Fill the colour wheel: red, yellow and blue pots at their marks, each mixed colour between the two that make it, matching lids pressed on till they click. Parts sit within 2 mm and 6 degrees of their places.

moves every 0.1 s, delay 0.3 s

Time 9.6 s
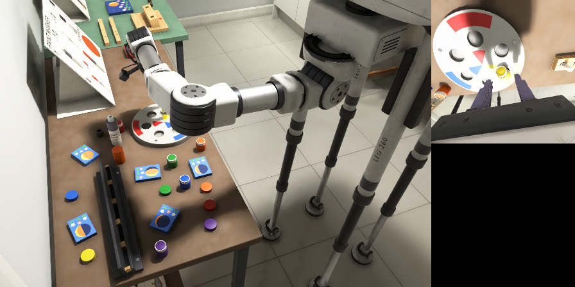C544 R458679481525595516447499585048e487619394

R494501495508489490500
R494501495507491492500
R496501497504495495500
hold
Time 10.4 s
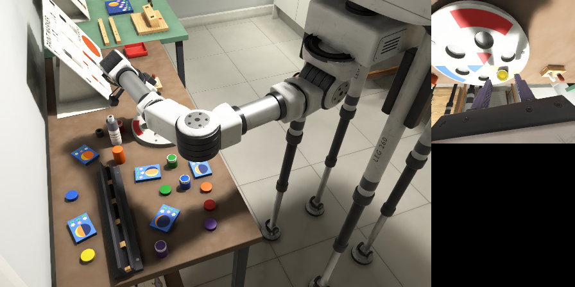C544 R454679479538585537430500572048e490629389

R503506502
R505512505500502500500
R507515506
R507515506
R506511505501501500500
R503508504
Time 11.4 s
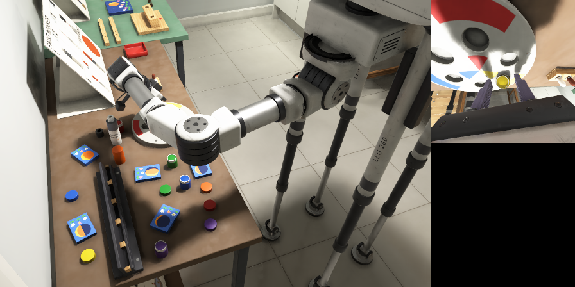C544 R458687482539585536432500574048e490633390

hold
hold
hold
hold
hold
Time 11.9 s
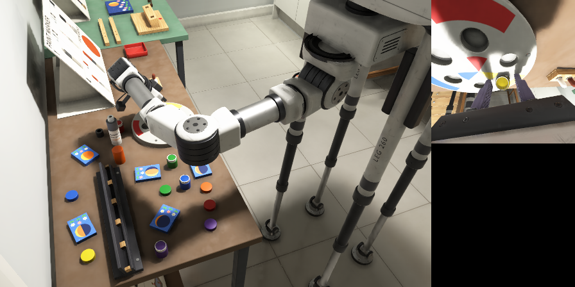C544 R458687482539585536432500574031e490633390

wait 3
R500497500
R500494500499500501500
R501491500497500503500
R501490501495500505500
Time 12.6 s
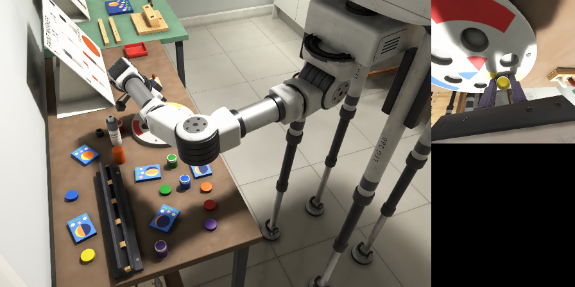C544 R458687482539585536432500574029e490633390

R501491501492500509500
R500493501490500512500
R501495501488500513500
R501496500487500514500
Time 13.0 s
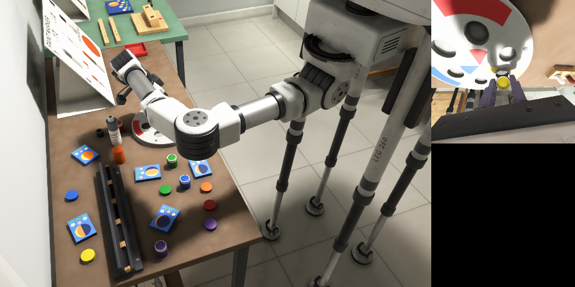C544 R458683482532590530432500574029e489627390

R501498500487500515500
R501498501487500514500
R501499501487500514500
R501499501487500515500
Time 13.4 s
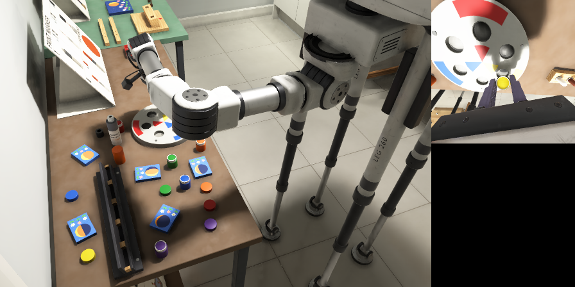C544 R459682482512599512432499574029e488614394

R501500501486500515500
R501500501486500514500
R501500501487500513500e494490524
R501500500488500513500e493499521
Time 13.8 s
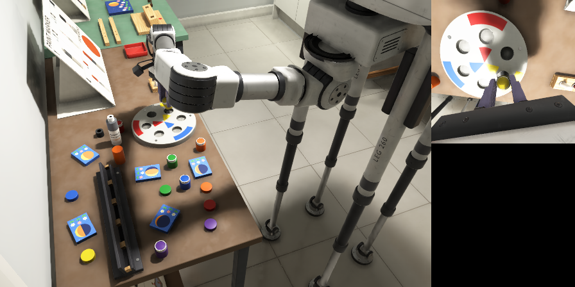C544 R459681483488599489432500574029e487603403

R501501501489500512500
R501500501491500510500
R500500501495500506500
R500500500
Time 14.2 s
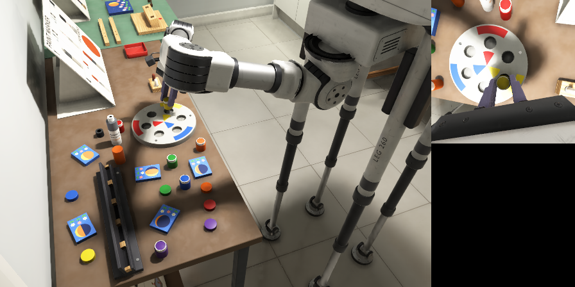C544 R459682483472593474432500574029e484600413

hold
hold
hold
hold
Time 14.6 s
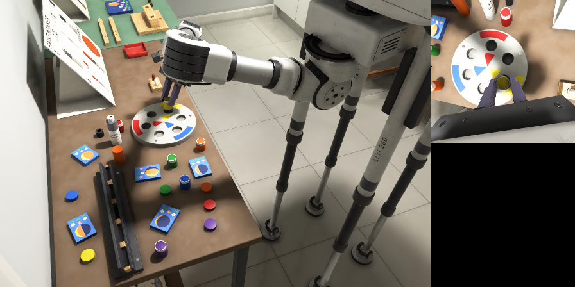C544 R459681483467590470432500574029e484599416

hold
R501501500
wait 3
R500504500
R499507499
R499509499
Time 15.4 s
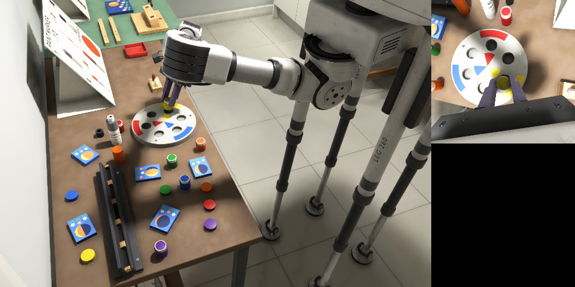C544 R460682483467590470432500574029e484599416

R500508500
R500507500
R500507500
R500507500
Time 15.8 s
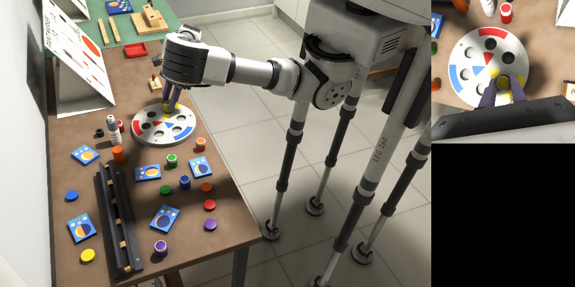C544 R459685483467590470432500574029e483601416

R500505500
R500503500
hold
hold
